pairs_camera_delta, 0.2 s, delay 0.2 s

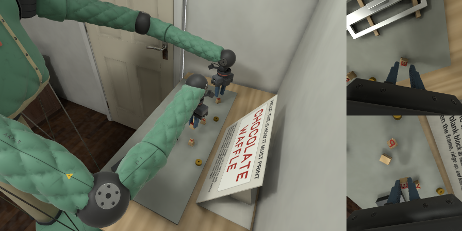R 92 37 888, 1 74 67, 71 46 -52, 19. L 258 -123 1084, -1 74 67, 88 -32 36, 28. Base. Camera 709, 1 -74 -67

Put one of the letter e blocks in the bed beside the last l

R: position x=-93 y=+13 z=-28 rotation rx=-2.4 ry=-0.6 rz=-4.2 grip=-6 | L: position x=+0 y=+0 z=+0 grip=-1 | base forward=+0 left=+0 turn_left=+0.0
